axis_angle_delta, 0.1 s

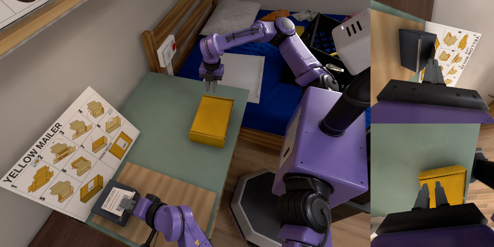R 485 -145 132, 0 0 -100, -99 -15 0, 19. L 545 433 130, 91 7 -40, 40 3 92, 0. Base. Camera 249 468 751, 33 -50 -80, -89 -44 -10

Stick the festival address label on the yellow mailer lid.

right position: 0.0 0.0 0.0; rotation: 0.04 0.33 0.94 0.1
left position: -0.8 -4.5 3.1; rotation: -0.04 1.00 -0.01 3.5; gripper: 0.0
base: 0.0 0.0 0.0
